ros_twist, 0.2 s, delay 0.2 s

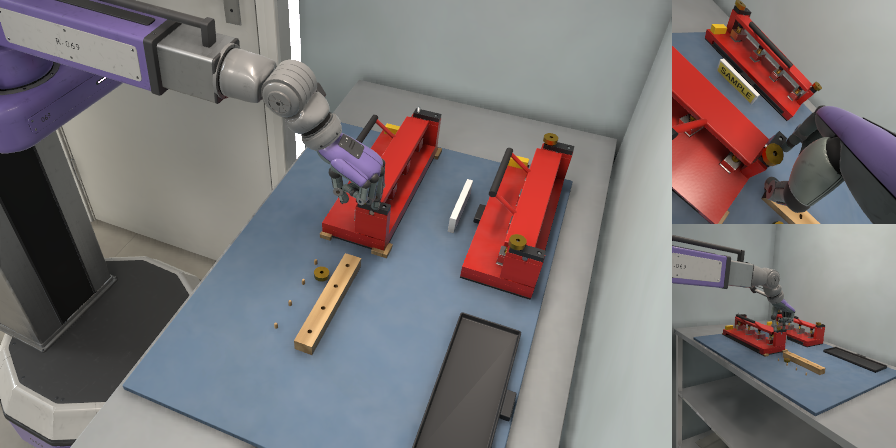R 707 86 126, -1 -1 -100, 98 20 -1, 19, tips 15 22 122, 14 76 123, 6 36 85, -9 31 77, -18 32 69. Base. Camera 1028 -626 820, -33 64 -69, 89 46 0

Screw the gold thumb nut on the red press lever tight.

twist: {linear: {x: -0.001, y: 0.004, z: 0.006}, angular: {x: 0.00, y: -0.01, z: 2.12}}
gripper: {position: 0.017}
thumb: {thumb_x: 0.000, thumb_y: 0.000, thumb_z: 0.000}
index: {index_x: 0.000, index_y: 0.000, index_z: 0.000}
middle: {middle_x: 0.000, middle_y: 0.000, middle_z: 0.000}
ring: {ring_x: 0.000, ring_y: 0.000, ring_z: 0.000}
little: {little_x: 0.000, little_y: 0.000, little_z: 0.000}
cmd_vel: {linear: {x: -0.001, y: 0.005}, angular: {z: 0.01}}
